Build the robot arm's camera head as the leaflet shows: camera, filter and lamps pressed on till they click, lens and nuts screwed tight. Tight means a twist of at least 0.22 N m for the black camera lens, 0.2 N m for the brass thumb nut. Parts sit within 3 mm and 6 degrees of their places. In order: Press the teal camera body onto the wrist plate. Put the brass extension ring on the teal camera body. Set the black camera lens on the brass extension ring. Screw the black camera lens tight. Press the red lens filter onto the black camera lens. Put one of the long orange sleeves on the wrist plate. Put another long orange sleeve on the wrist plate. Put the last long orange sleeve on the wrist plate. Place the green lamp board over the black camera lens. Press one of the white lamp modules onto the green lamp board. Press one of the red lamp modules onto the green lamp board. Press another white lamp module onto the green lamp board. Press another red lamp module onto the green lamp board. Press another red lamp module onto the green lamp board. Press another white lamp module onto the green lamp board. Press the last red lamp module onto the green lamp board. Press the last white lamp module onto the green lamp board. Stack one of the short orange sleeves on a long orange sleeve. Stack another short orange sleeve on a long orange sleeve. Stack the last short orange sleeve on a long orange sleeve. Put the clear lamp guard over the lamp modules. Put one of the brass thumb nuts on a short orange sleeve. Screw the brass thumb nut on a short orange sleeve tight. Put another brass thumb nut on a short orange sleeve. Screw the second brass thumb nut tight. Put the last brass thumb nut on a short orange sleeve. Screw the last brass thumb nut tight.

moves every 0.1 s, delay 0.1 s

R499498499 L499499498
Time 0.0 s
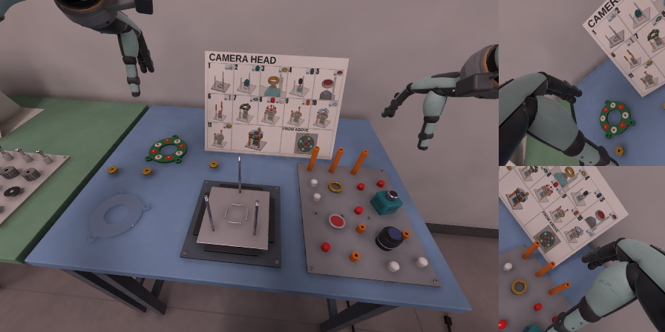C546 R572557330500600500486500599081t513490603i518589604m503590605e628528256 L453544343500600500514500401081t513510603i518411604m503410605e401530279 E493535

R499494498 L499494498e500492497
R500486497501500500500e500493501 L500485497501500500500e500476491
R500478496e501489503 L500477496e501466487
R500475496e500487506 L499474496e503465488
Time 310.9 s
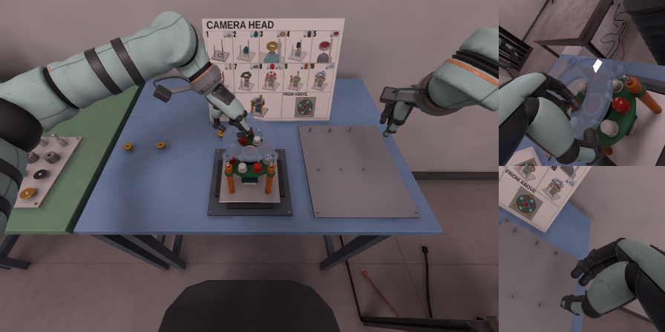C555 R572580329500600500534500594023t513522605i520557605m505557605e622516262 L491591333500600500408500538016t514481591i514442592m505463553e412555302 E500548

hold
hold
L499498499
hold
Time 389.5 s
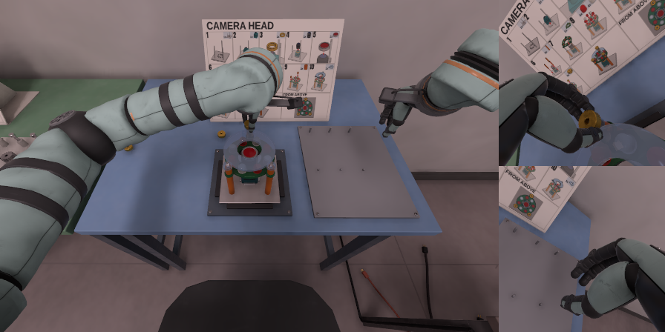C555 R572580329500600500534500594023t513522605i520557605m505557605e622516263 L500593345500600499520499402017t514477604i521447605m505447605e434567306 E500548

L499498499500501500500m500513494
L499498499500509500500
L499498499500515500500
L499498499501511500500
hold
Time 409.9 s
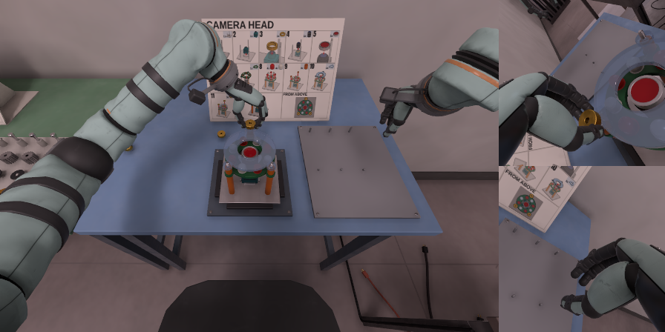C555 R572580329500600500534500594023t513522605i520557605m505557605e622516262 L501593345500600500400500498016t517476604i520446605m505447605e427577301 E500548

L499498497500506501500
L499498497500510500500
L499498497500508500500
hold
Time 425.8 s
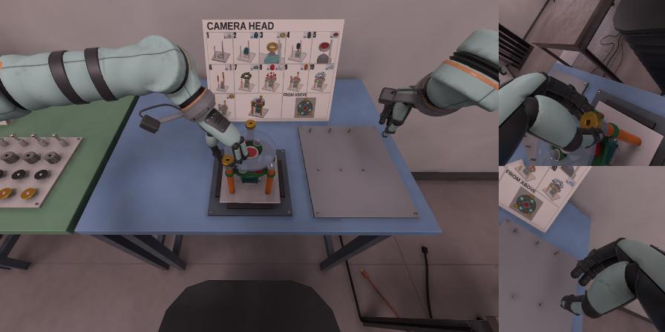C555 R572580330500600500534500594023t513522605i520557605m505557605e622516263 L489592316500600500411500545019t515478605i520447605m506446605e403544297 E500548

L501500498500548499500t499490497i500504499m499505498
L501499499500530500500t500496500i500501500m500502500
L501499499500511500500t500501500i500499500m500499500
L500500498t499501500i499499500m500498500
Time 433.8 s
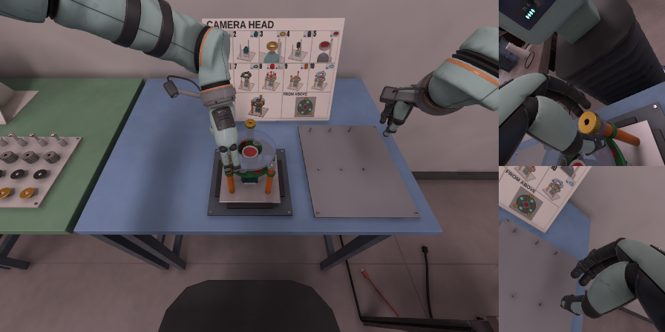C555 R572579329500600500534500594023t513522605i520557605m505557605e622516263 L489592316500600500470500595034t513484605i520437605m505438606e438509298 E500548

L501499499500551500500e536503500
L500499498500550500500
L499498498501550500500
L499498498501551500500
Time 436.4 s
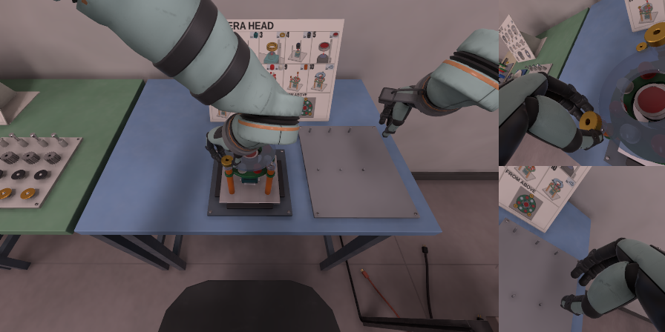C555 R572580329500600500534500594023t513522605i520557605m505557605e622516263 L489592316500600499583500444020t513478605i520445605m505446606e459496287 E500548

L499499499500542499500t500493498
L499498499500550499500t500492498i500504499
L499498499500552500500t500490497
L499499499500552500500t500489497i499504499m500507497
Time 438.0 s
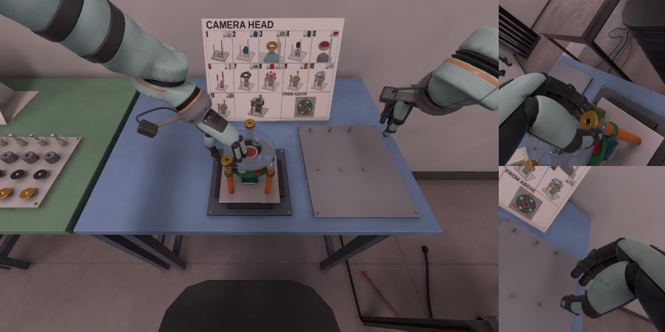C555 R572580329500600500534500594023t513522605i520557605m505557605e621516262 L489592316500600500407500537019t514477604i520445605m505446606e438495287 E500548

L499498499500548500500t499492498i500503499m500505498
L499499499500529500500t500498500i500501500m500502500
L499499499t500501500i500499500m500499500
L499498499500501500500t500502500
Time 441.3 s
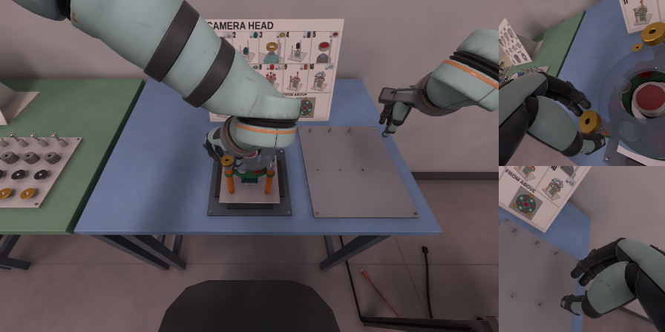C555 R572580329500600500534500594023t513522605i520557605m505557605e621516263 L489592316500600500582500443034t513484604i520437605m505437605e452501292 E500548

Lt500497500i500503500m501502500
Lt500494500i500505500m501504500
Li500505500m500504500
Lt500495500i500505500m500504500
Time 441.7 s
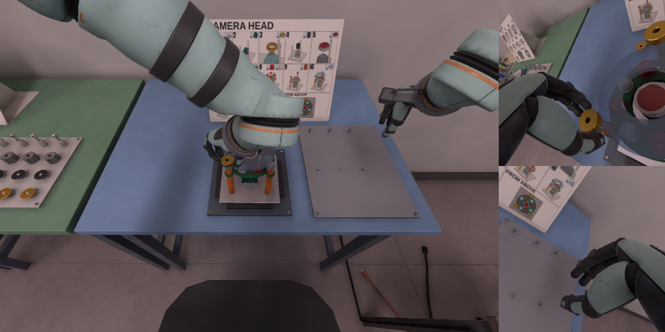C555 R572580329500600500534500594023t513522605i520557605m505557605e622516263 L489592316500600500583500444029t513481604i520440605m506438605e453501292 E500548

Lt500496500i500505500m500504500
Lt500496500i500503500m500504500
Lt500501500i500500499m500504500
L499498499t500498499i500503499m500501500
Lt500493498i499505499m500502499
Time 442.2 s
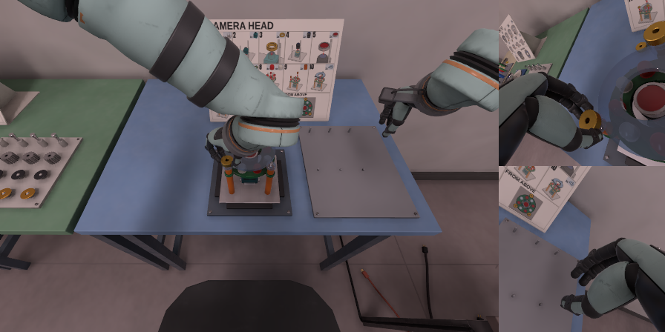C555 R572580329500600500534500594023t513522605i520557605m505557605e622516263 L489592316500600500583500444022t513478605i520443605m505444605e453501292 E500548

Lt500491498
L499499499500504500500i499505499
L499499499500522500500m500503499
L498498499501541499500
L498498499500550499500t501492498
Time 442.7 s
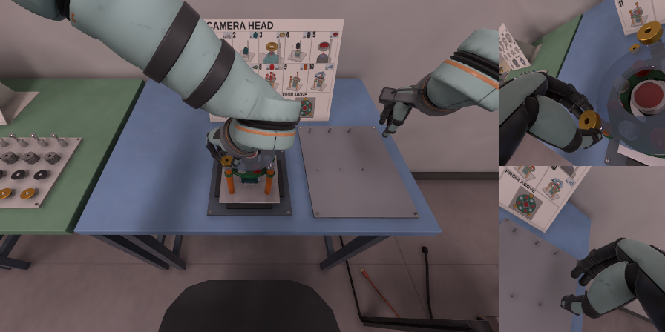C555 R572580329500600500534500594023t513522605i520557605m505557605e621516263 L489592316500600500574500433020t513477604i520444605m505443605e451500292 E500548

L498499499500552500500t501490498i499506499
L499499499500552500500t501489497m500504498
L499499499500552500500
L499499499500552499500
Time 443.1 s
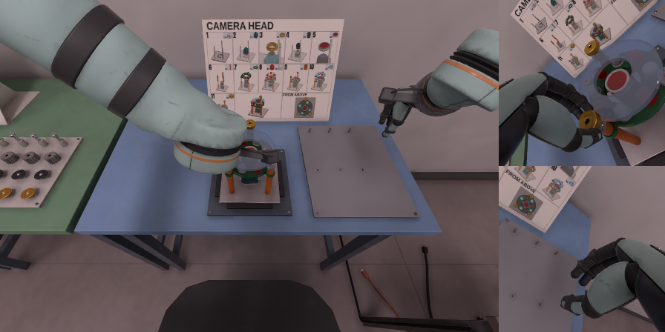C555 R572580330500600500534500594023t513522605i520557605m505557605e622516263 L489592316500600500505500400020t513477604i520444606m506444605e436497289 E500548

L499499499500552499500e459507493
L499499499499552500500
L500499499499552500500
L501499500500552499500
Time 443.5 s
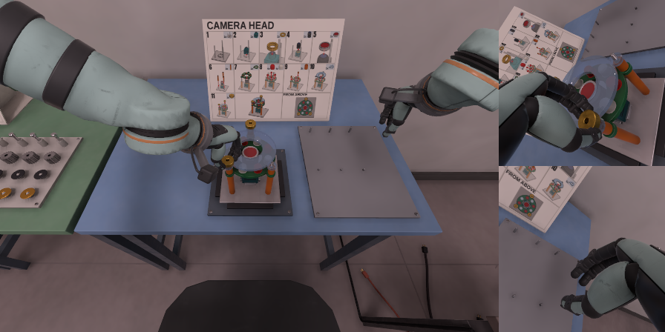C555 R572580329500600500534500594023t513522605i520557605m505557605e622516263 L489592316499600500432499427019t513476604i520444606m506443605e421498286 E500548

L501498501501552498500e547481495
L501497500500552499500e535498506
L499499499499552501500
L499499500500551501500
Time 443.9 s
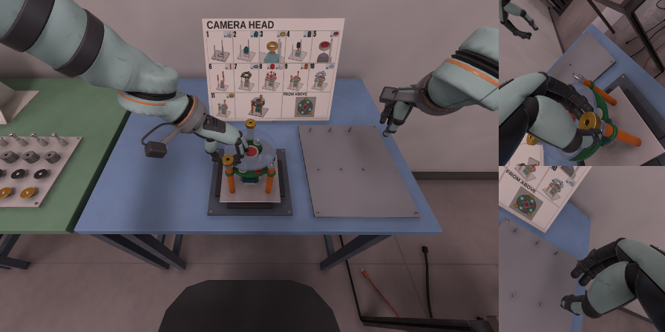C555 R572580329500600500534500594023t513522605i520557605m505557605e622516263 L489592316501600500400501498020t514478604i519446606m506445604e434492284 E500548

L499499500500551501500
L500499500500552501500
L500499500500548500500t499492498i500503499m500502500
L500499500500530500500t500497500i500501500m500501500
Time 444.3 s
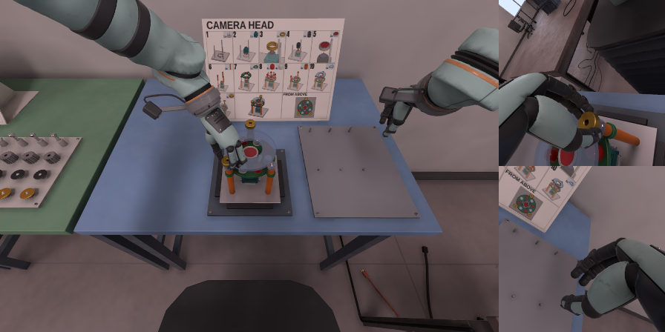C555 R572580329500600500534500594023t513522605i520557605m505557605e622516263 L489592316500600500428500570019t514477604i520446606m506444604e442499291 E500548

Lt500501500i500499500m500500499
Lt500502500m500499500
Lt500502500i500498500m500498500
Lt500502500i500498500m500497500
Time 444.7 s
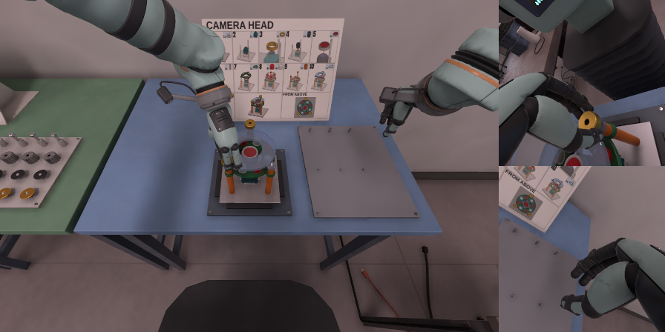C555 R572580329500600500534500594023t513522605i520557605m505557605e622516263 L489592316500600500449500586022t514479605i520444606m506443604e445502293 E500548

L500499499500500500500t500505500i500493500m500494500
Lt499504500m500496501
hold
hold
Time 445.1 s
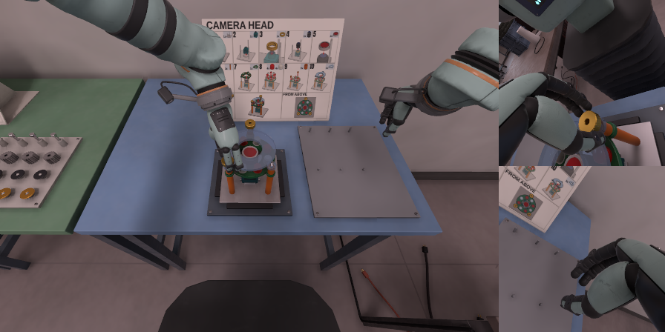C555 R572580329500600500534500594023t513522605i520557605m505557605e622516263 L489592316500600500449500586031t514483605i520439606m506438604e446502293 E500548

hold
hold
L499499499500478500500
L499499499500456500500e483485489
L498498499500448500500
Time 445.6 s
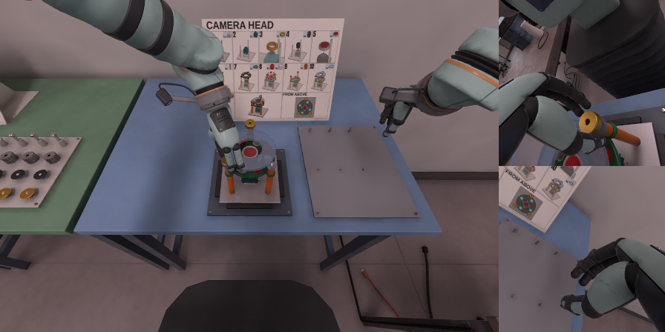C555 R572580329500600500534500594023t513522605i520557605m505557605e621516263 L489592316500600500438500579033t513483605i520437606m506438605e444501292 E500548

L498498498501447500500
L499498498501448500500
L499498499500448499500
L499498500500447499500
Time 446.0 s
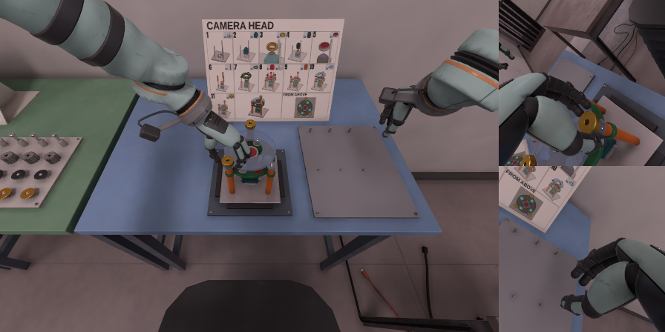C555 R572580329500600500534500594023t513522605i520557605m505557605e622516263 L489593316499600500401500511033t513483605i520437606m506438605e436493286 E500548

L499499499500447500500
L498499498500448501500e461524509
L496498499500448501500e483519511
L498497499501448500500e512506510
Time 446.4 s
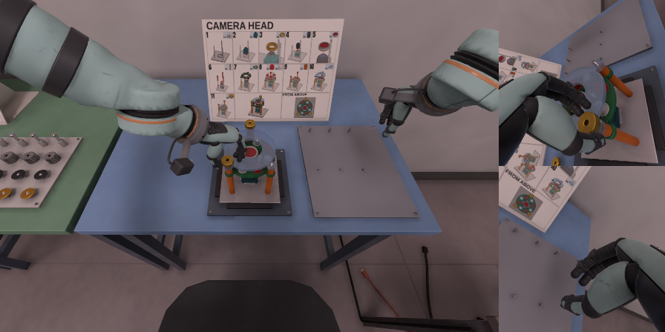C555 R572580329500600500534500594023t513522605i520557605m505557605e622516263 L489593316500600499423499437033t513483605i520437606m506438605e421497285 E500548

L501497499502447500500
L502498498501447500500
L501499498501448500500
L500499499501448501500
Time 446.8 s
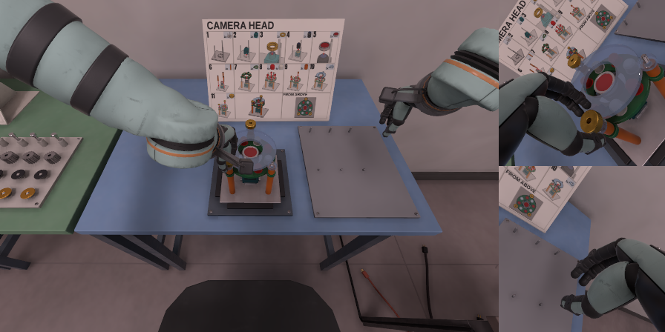C555 R572580329500600500534500594023t513522605i520557605m505557605e622516263 L489592316501600499491499400033t513483605i520437606m506438605e431498289 E500548

L499499499500448501500
L499498499500447501500
L499498498500451501500
L500499498500470500500
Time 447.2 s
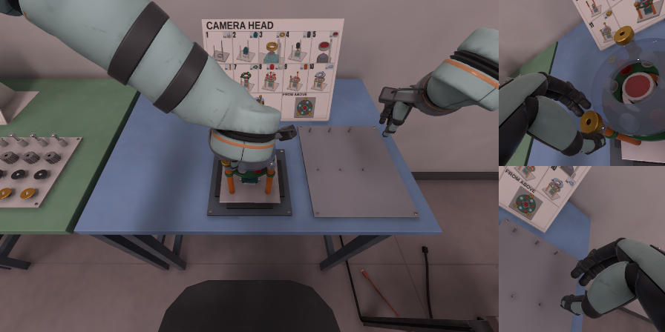C555 R572580329500600500534500594023t513522605i520557605m505557605e621516263 L489592316500600499565499424033t513483605i520437606m506438605e448500291 E500548

hold
hold
L498499498501500501500t500496500i500504500m500503500
Lt500494500i500507500m500505500
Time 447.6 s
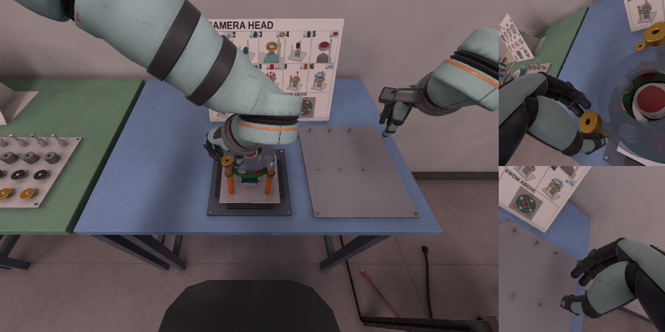C555 R572580329500600500534500594023t513522605i520557605m505557605e621516263 L489592316501600499583499444033t513483605i520437606m506438605e452502292 E500548

L500498499500500500500m500505500
Lt500495500i500507500m500505500
L499499499t500495500i500507500m500505500
Lt500501500i500502499m500505500
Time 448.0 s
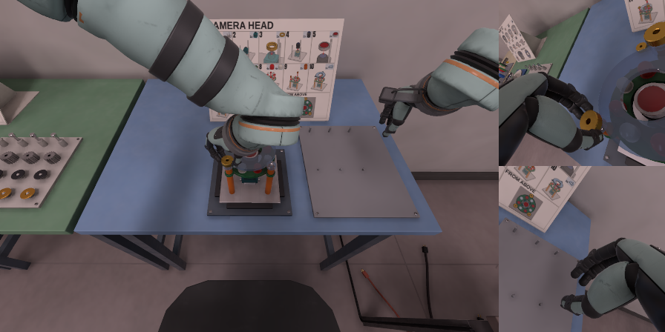C555 R572580329500600500534500594023t513522605i520557605m505557605e621516263 L489592316500600500583500444022t513478605i520443606m506443605e452501292 E500548

Lt500497499i500504499m500501500
Lt500492498i499505498m500502499
Lt501488497i499507498m500503498
Lt501488497m499504498
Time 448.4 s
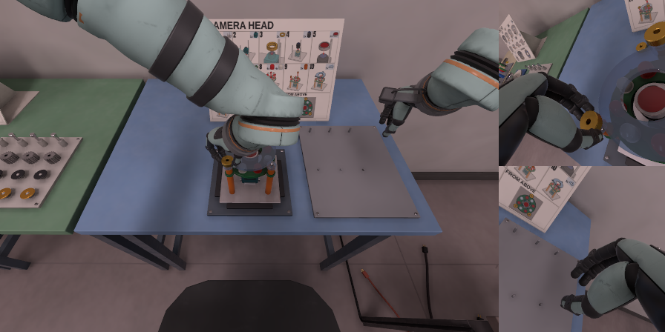C555 R572580329500600500534500594023t513522605i520557605m505557605e622516263 L489592316500600500583500444020t513478605i521445606m506445605e452501292 E500548

L499499499500504500500
L498499499500522500500
L498498499500541500500
L498498499500550499500
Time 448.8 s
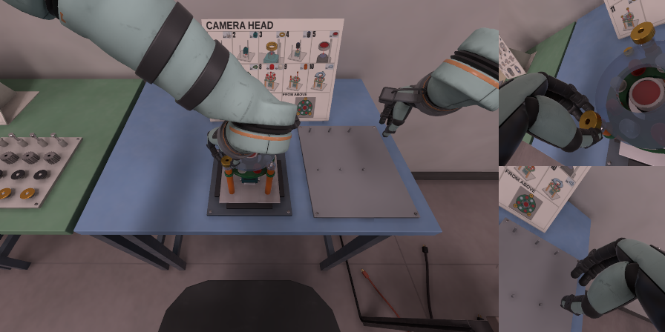C555 R572580329500600500534500594023t513522605i520557605m505557605e621516263 L489592316500600500568500426019t513477604i521446606m505446605e450500292 E500548

L499499499500552499500
L499499499500552500500
L499498499500553500500
L499498499500553499500e453506494
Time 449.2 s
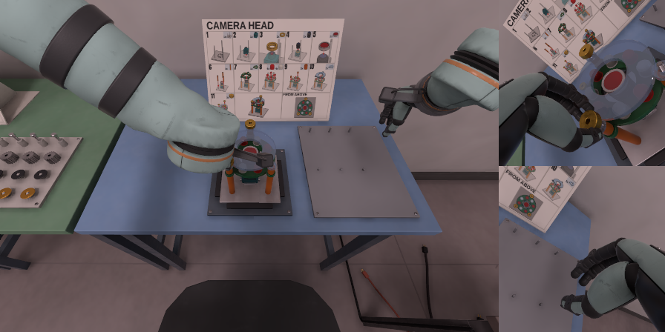C555 R572580329500600500534500594023t513522605i520557605m505557605e622516263 L489592316499600500496500400019t514477604i521445606m505445605e436497290 E500548

L499499499500552499500
L499499499500552500500
L499499498499553500500
L500499499500552499500
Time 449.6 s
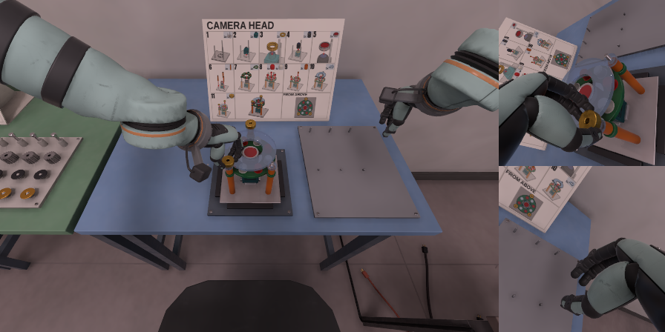C555 R572580329500600500534500594023t513522605i520557605m505557605e622516263 L489593316499600500425499434018t513476604i521445606m504445605e420499286 E500548

L501498500501552498500t500491498i498508498m501505498e549479494
L501497500500552499500e535498506
L499499499499552501500
L498499500500552501500t500488497i499505499m500503499
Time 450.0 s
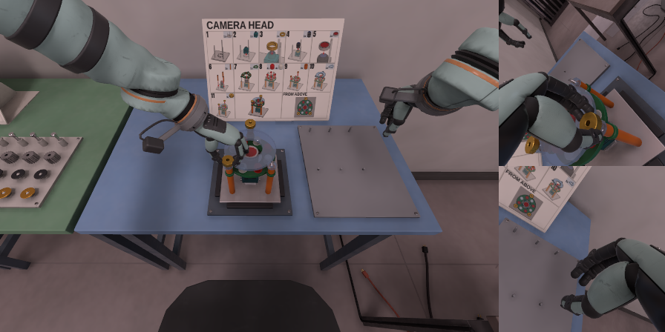C555 R572580329500600500534500594023t513522605i520557605m505557605e622516263 L489592316501600500400501507019t513478605i520447605m505446605e434492284 E500548

L498499500500552501500
L499499499500552501500
L499499499500549500500t500492498i499505499m500503499
L499499500500530500500t500497500i500501500m500501500
